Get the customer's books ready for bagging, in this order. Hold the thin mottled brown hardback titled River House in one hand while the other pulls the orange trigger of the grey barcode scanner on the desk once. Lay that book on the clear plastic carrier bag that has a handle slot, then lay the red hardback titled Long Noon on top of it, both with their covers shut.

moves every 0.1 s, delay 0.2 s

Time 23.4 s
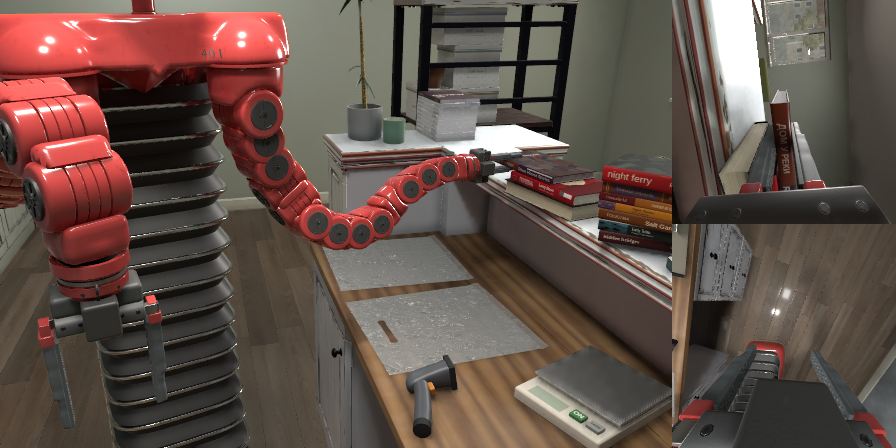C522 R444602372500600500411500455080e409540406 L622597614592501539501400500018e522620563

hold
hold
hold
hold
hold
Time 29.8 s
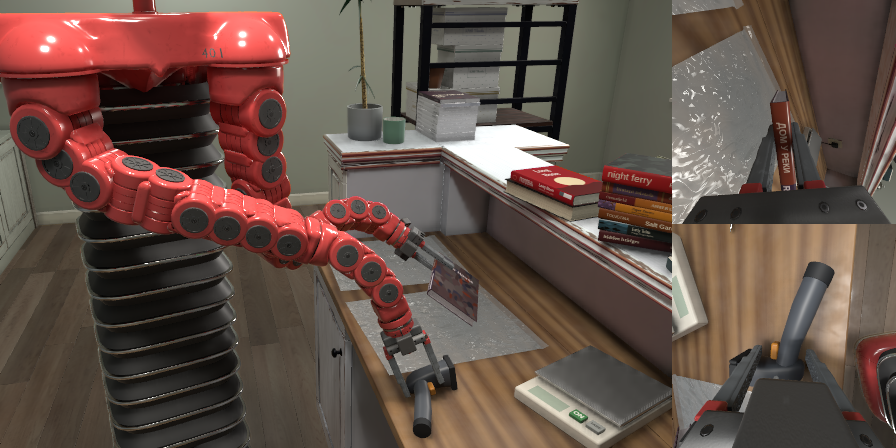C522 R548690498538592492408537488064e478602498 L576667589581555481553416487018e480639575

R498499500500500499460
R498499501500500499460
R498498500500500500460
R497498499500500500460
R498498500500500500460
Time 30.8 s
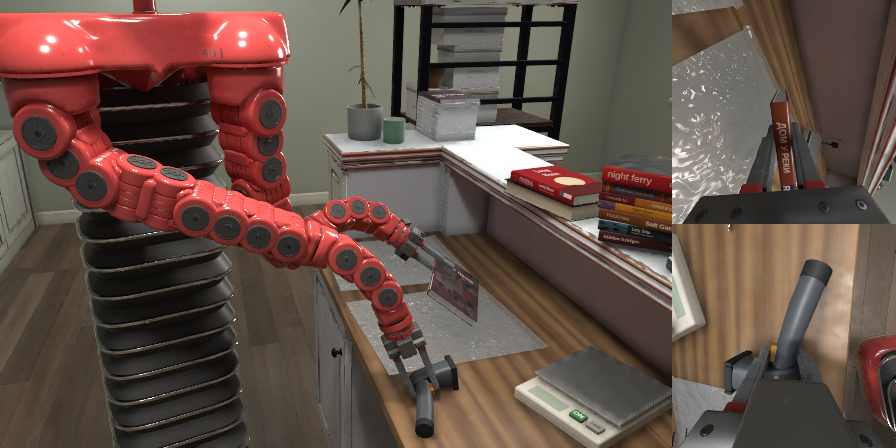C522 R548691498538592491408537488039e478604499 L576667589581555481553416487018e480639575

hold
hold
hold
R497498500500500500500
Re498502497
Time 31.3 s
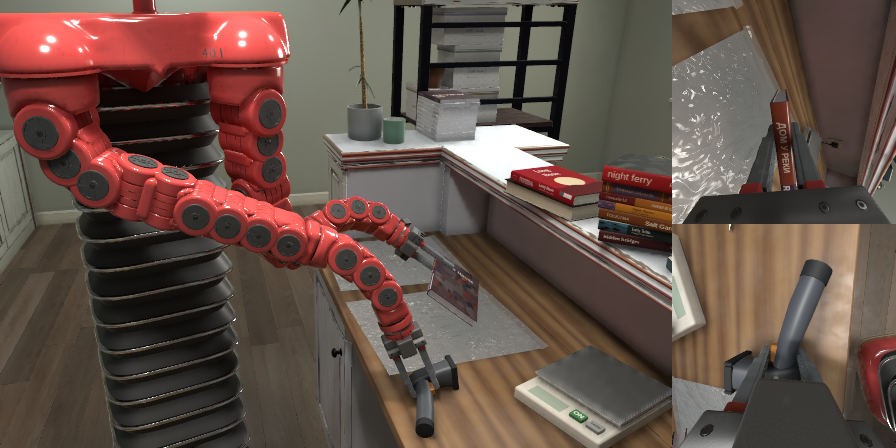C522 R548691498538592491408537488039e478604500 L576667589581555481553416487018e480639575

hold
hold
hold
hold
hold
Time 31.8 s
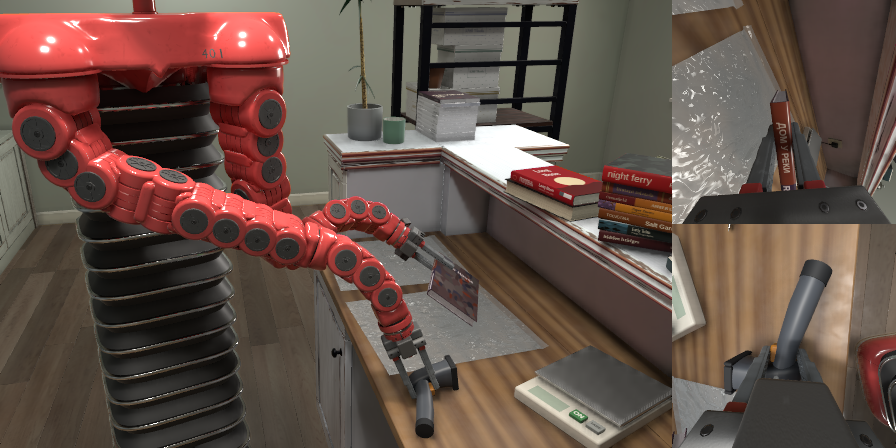C522 R548692498539592491408537488039e478605499 L576667589581555481553416487018e480639575

R498497500500500500525
hold
hold
R498497500
hold
hold
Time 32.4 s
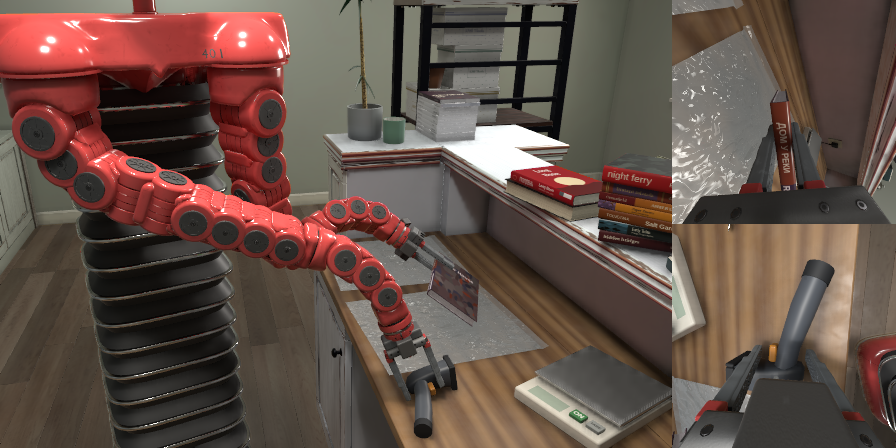C522 R548691498538592491408537488064e477605499 L576667589581555481553416487018e480639575

R497497500e501498499 L499499500
R496490501e495503496 L499506500
R494479501e487508495 L499515500
R490465501e479508496 L499527501
R486454497 L499534501
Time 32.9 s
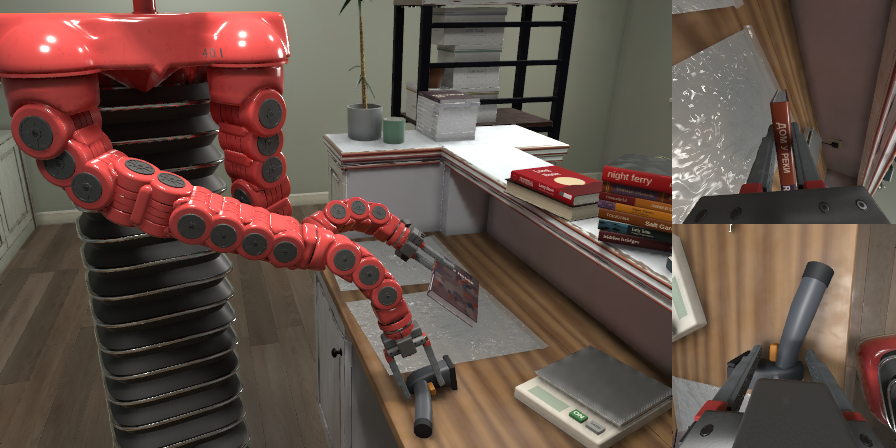C522 R548691498538592491408537488064e477606499 L576667589581555481553416487018e480639574

R481448485 L499533501
R475451474 L499528500
R473462468 L499517501
R476472469
R483483479
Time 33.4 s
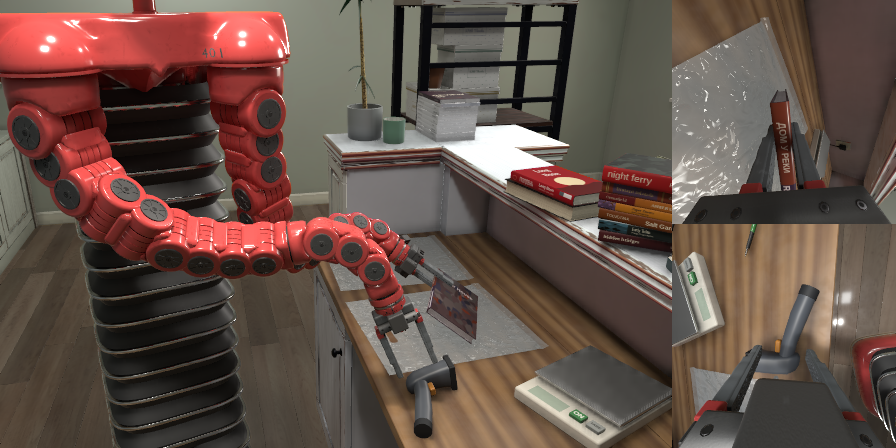C522 R542674494539592491408538487064e466610499 L577680590582554481553416487018e481642573

hold
hold
R498498499 L499498500
hold
hold
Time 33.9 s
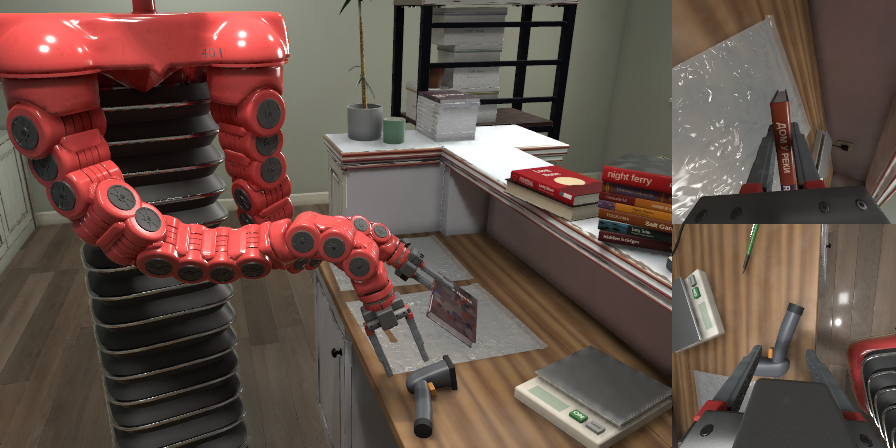C522 R537669487539592491408537488064e461611499 L576682590582555481553416487018e481643573

L499499500500500500540
L499499500500500500540
L499499500500500500540
L498499500500500500540
L499498500500500500540
L498498500500500500530
hold
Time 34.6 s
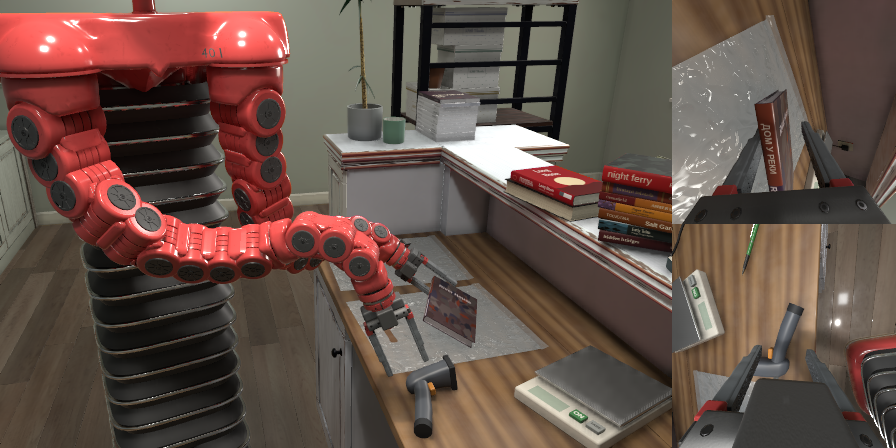C522 R537669487538592491408537488064e461611499 L577682590581555481553416487057e481643573

hold
L498499501
L494502501500501504500
L489504503501501508500
L482507504502501512500
L477508506503501513500
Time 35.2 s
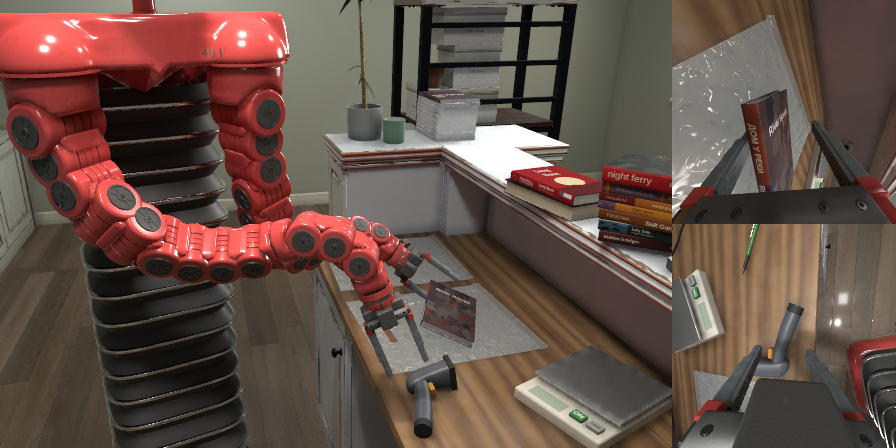C522 R537669487538592491408537488064e461611499 L576682590581555480553417487080e481643573

L475507507503500510500
L474502507e489498502
L473494506501500503500e484498501
L472486506e482497502
L476483506e484496503
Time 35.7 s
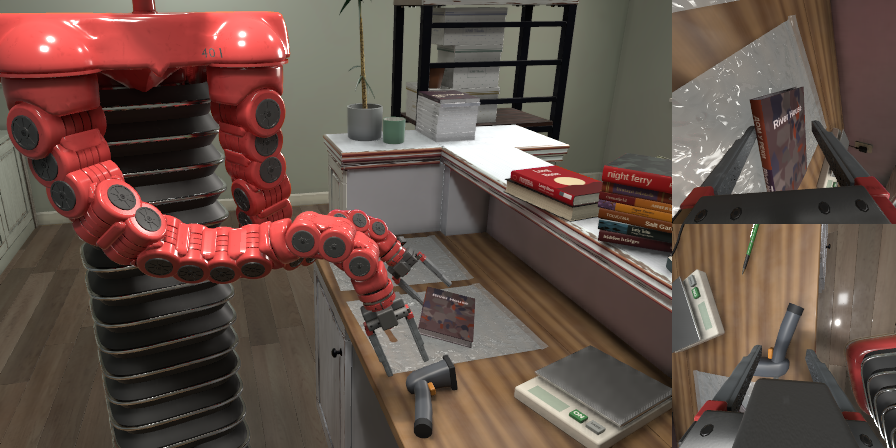C522 R537669487538592491408537488064e461611499 L570685591573566482564424484080e478641575

L481485505
L489488503
hold
hold
hold
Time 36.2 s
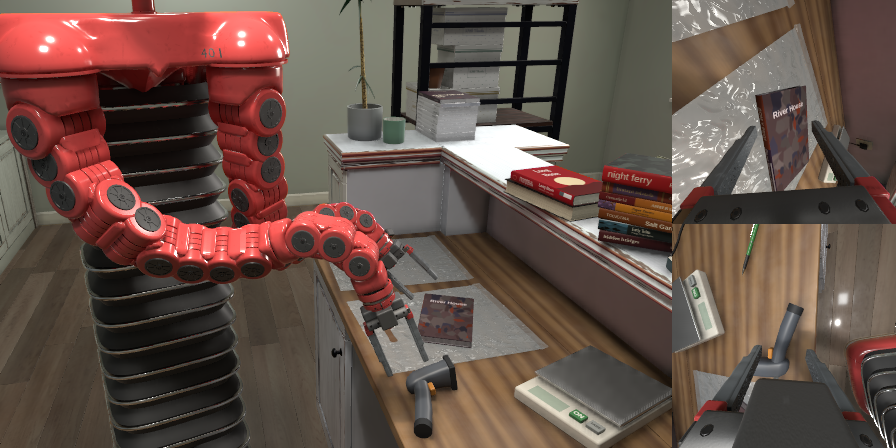C522 R537669487538592491408537488064e462611499 L561680593572567482565426483080e472640575

hold
R500496487500501500500 L507491496499499499500
R501493472500503500500 L516483490499498498500
R500488451499506499500 L530470482499496497500
R498484437499508498500 L540460475500494495500
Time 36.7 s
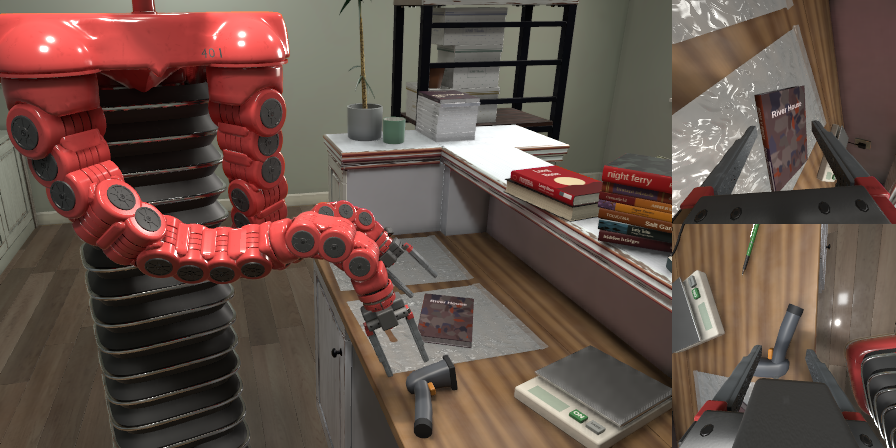C522 R537668486538592491408537488064e462611499 L561679593572567482565426484080e472639576

R493480428498510497500 L547451470500492493500
R488477425498512497500 L549447467500490491469
R483474426498514497500 L549445465500489489500e531495470
R480470427498516498500 L549444464500488488500e533495466
R477466430499516499500 L547444464500488487500e532496462
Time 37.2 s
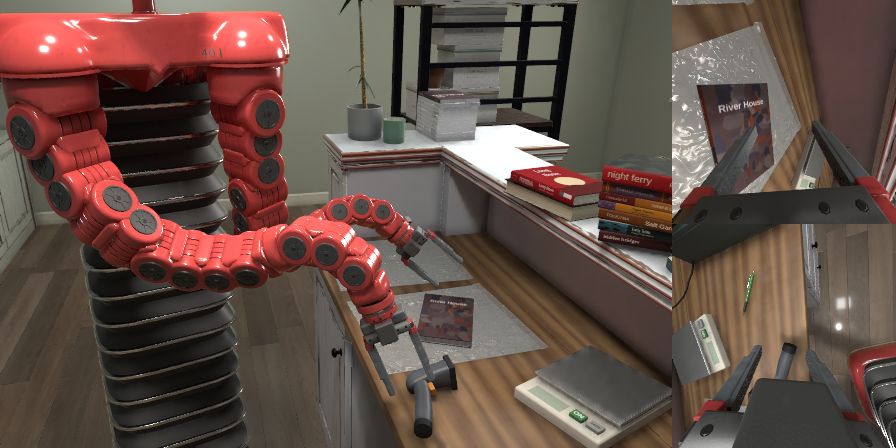C522 R535662461539591485408540498064e462610487 L577663583578561489561421490080e480637570

R473465433501516502500 L547443464500487486500
R474466441502515503500 L545443464501486486500
R476470451503513503500 L544442464501486486500
R483480468503509503500 L542440464501486486500
L541439464501486486500e540486449
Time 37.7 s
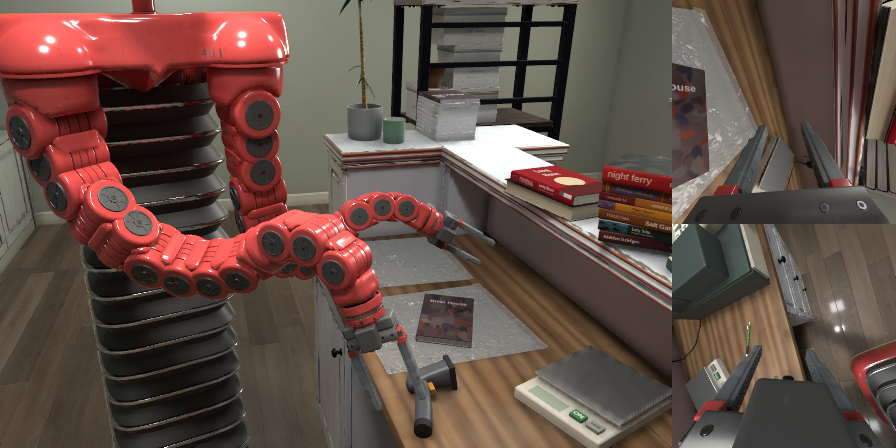C522 R528651438536590478410540515064e461606474 L594645571587550501550413498049e493635557

R495494493 L540438465501486487500e543482446
L540438465502486487500
L539439466502485489500
L538438465502485489500
L537437466502485490500
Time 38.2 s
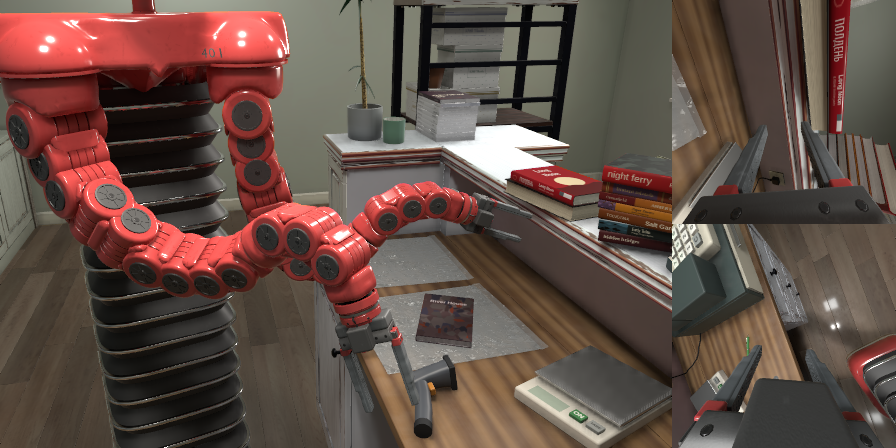C522 R524646429532592478410537523064e462602468 L612621556592533520533406505049e508629538

L534440467501486490500
L527451474501488492500
L518464481501492494500
L509479491501495497500
hold
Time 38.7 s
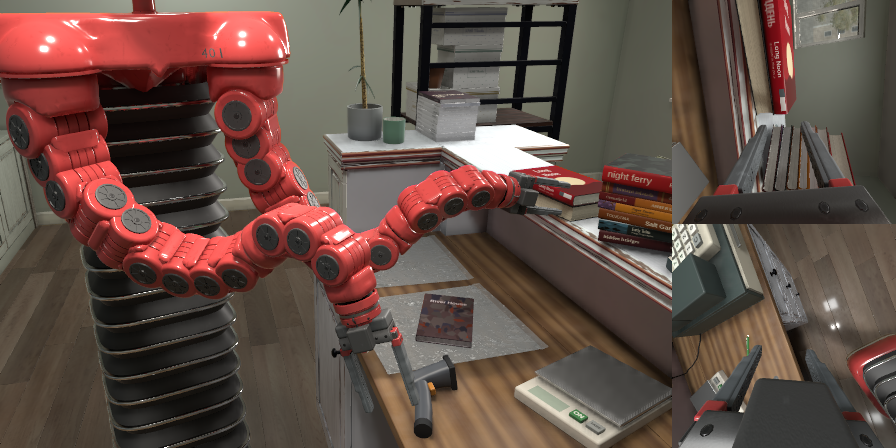C522 R524646429532592478410537523064e462602468 L626600543590521537520402508049e525618519

hold
hold
hold
L510499505
L522499511
L538499518
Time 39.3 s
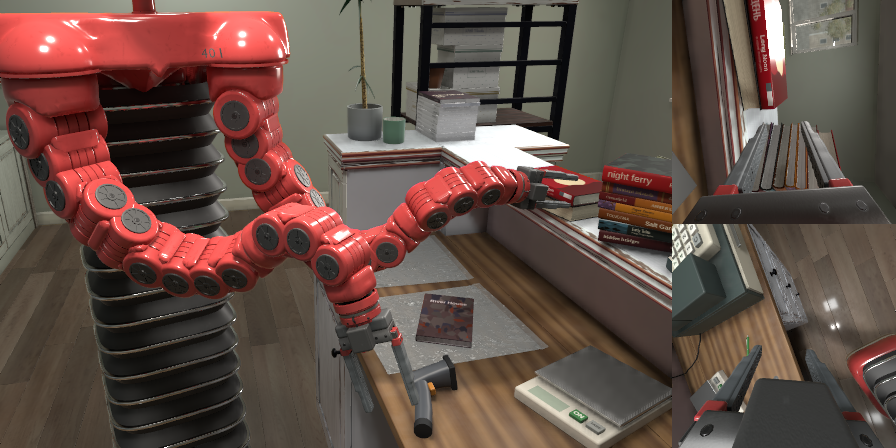C522 R523646429532592478410537523064e462602468 L627596541590519540518402508049e528615515

L550497524
L558498527
L559497530
L550497531
L535496533
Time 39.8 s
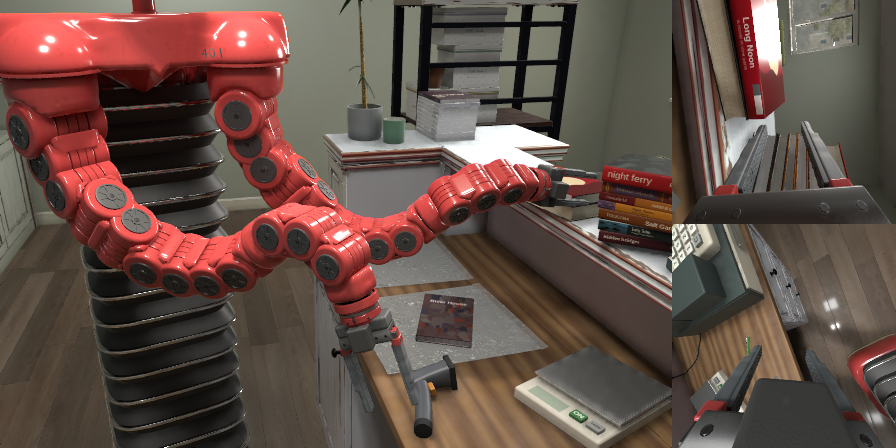C522 R524646429532592478410537523064e462602468 L642596547589519541518402508049e538609520

L515497536
L499496539
L489498540
L485498541
L483498541
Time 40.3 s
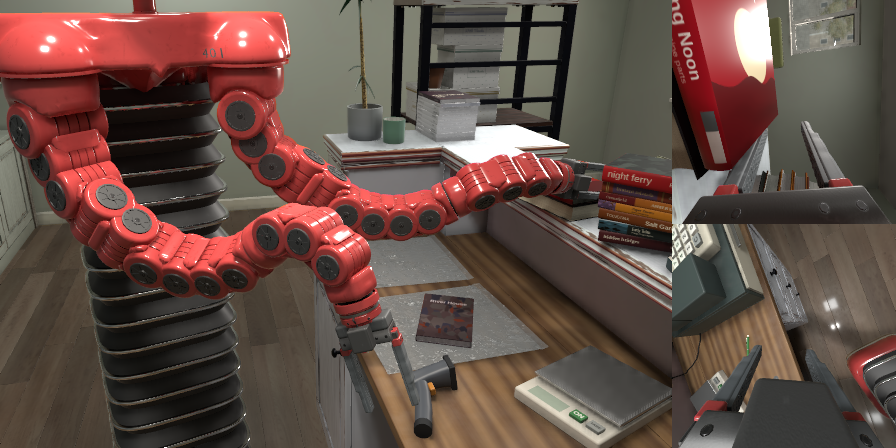C522 R524646429532592478410537523064e462602468 L655596559589519540518402508049e548602530

L483498540
L483498538
L483498535e491506520
L482497522e491507511
L477497507
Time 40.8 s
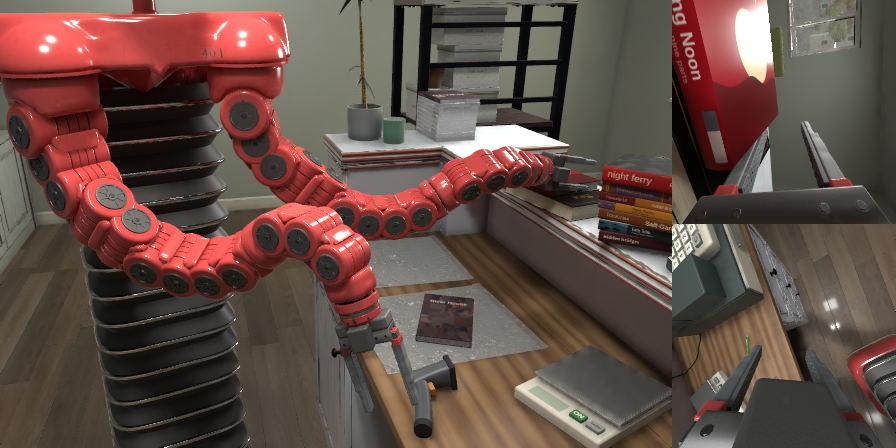C522 R524646429532592478410537523064e462602468 L650596574590520540518402508049e544605541

L464498489
L449499478
L439498473
L434499476500500499500
L438502491501500497500e456528490
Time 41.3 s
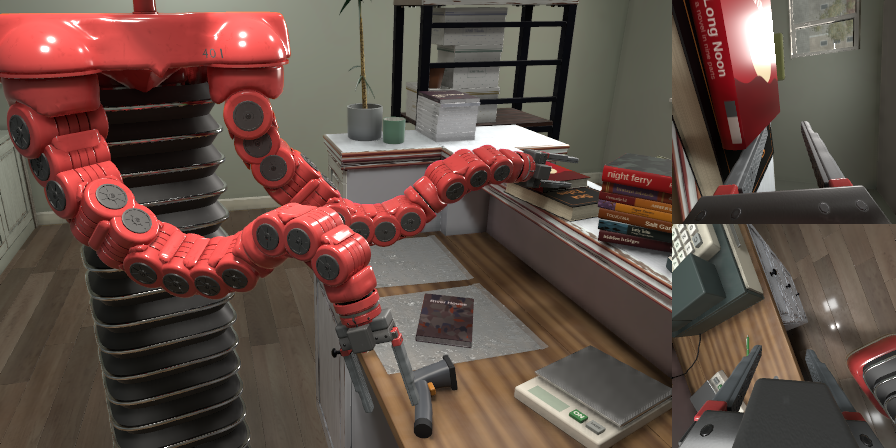C522 R524646429532592478410537523064e462602468 L640596577590520540518402508049e537610542

L445505510502500496500
L455509533503501494500
L462511552503502492500
L467512563504502491500
L469514567503502491500
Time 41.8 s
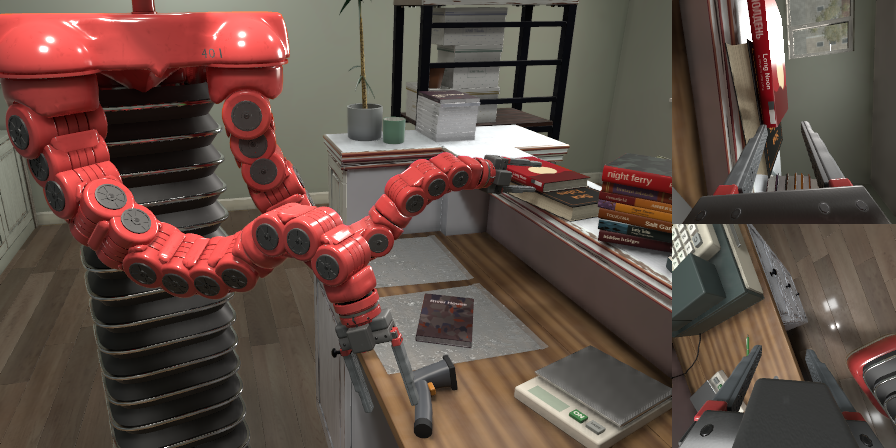C522 R523646429532592478410537523064e462602468 L619597573590517539515401507049e520621540

L471513563503502492500e461518550
L475509555503502492500
L480507542502502494500
L485505531502501496500
L490503519
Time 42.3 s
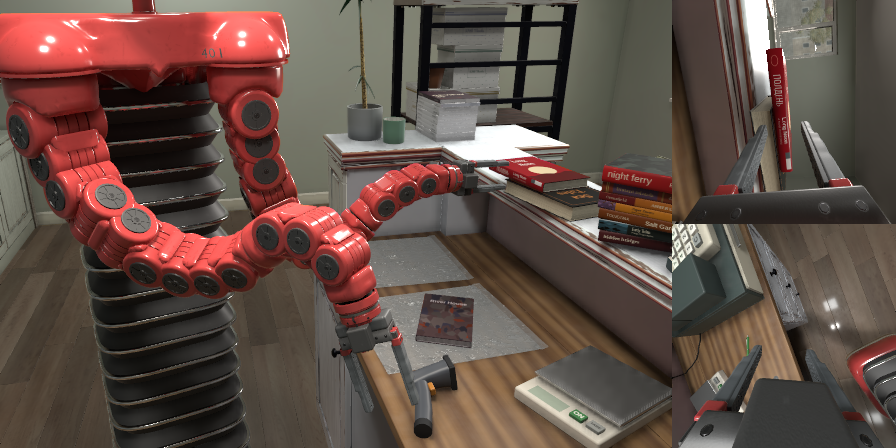C522 R523646429532592478410537523064e462602468 L607603598593504537504400502049e505629560

hold
L497500504500500499500
hold
hold
hold
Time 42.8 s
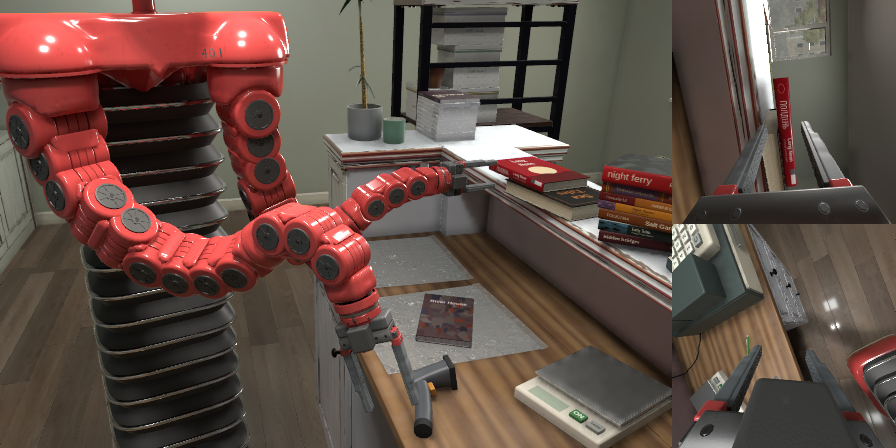C522 R524646429532592478410537523064e462602468 L604604606593501536501400500049e500630567

L510497506500501500500
L522495511
L535495516500502500500
L541496518
L540497517
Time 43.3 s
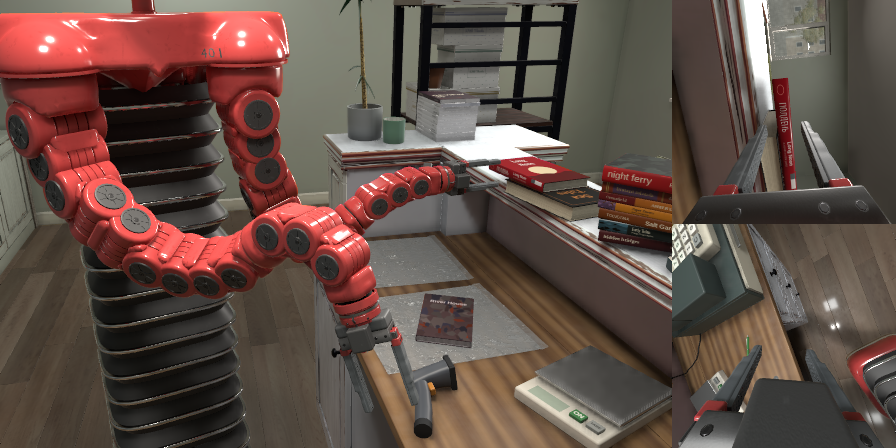C522 R523646429532592478410537523064e462602468 L608604608594500535500400500049e502629569

L534497515
L523497510
L512499506500499500500
hold
L500498501500499500460
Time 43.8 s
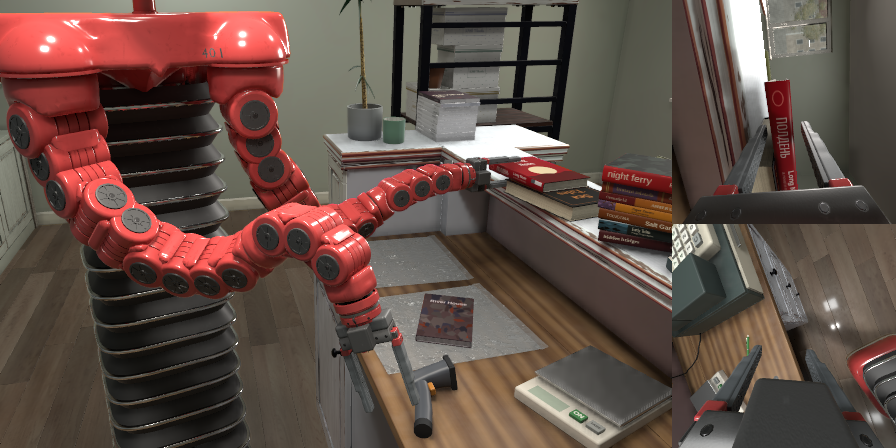C522 R524646429532592478410537523064e462602468 L621604613594500534500400500049e513623574

L499498501500500500460
L498499501500500500460
L498499501500500500460
L498498501500500500471
hold
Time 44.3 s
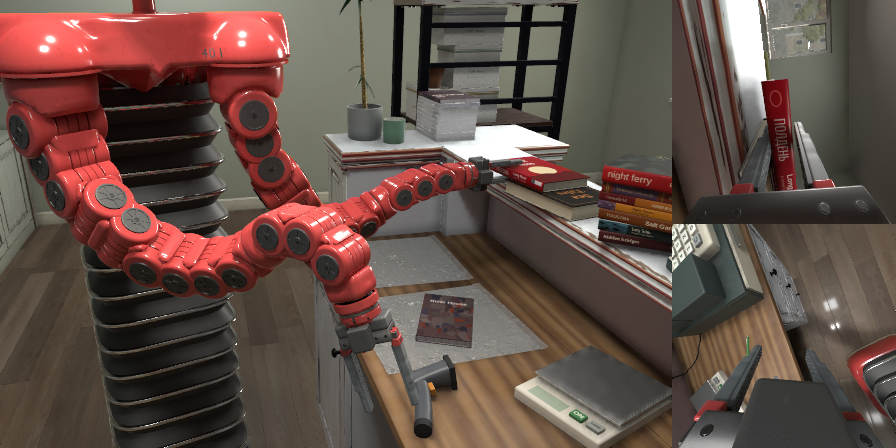C522 R523646429532592478410537523064e462602468 L622603613594500534500400500029e515622573

hold
hold
L499497500
hold
hold
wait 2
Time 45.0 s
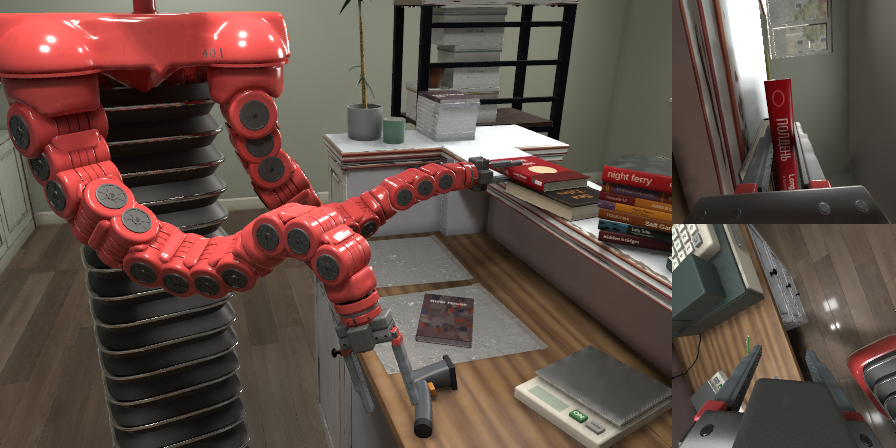C522 R524646429532592478410537523064e462602468 L622604613594501534501400500024e515622574

hold
hold
L498497500
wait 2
L497490501e504499498
L497482502
L496471504
L497465503
L496470503
L497479502499500497500
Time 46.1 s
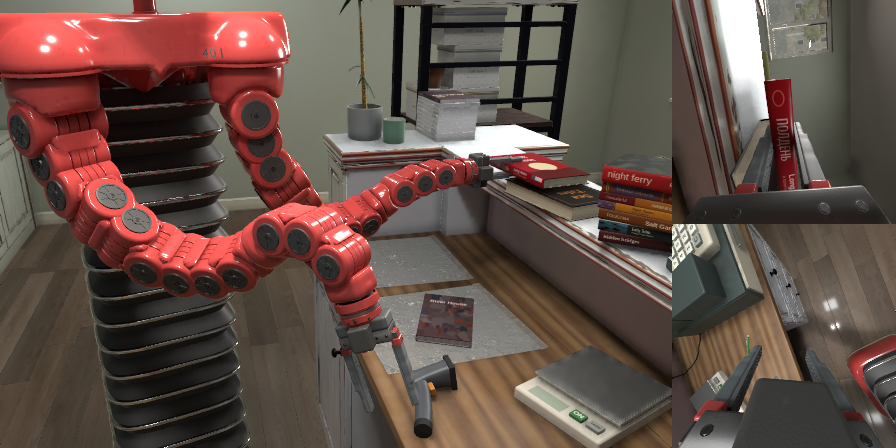C522 R524646429532592478410537523064e462602468 L622600614594501534502400500024e516620574

L498490501
hold
hold
hold
L489492501500501499500
